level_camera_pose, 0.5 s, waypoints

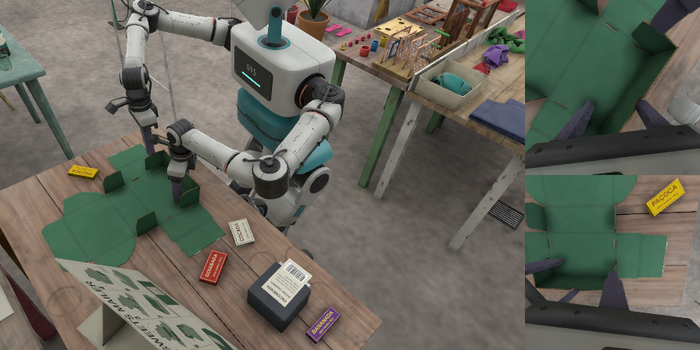R -320 823 904, 3 100 -4, -55 5 83, 0. L -212 902 813, -10 99 10, 11 -9 99, 90. Base. Camera 1722, 4 71 70, 100 -6 0
R420706476503600496445505583000 L447726453490599510511491599090 B500500500

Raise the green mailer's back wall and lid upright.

R414704471503600496477504597088 L447728452490599512511489599082
